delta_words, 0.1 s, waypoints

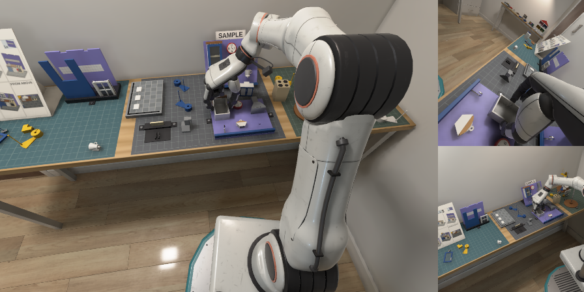R 7 541 556, 1 100 0, -99 1 -15, 30, tips 22 31 176, 21 101 177, 9 64 89, -15 61 80, -31 59 72. Base. Camera 581, 0 83 56, 100 0 0

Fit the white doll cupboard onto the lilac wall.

R away 1 tipaway 0 open 2t500498500i500502500m500499501r501500500l500500500 B500500500
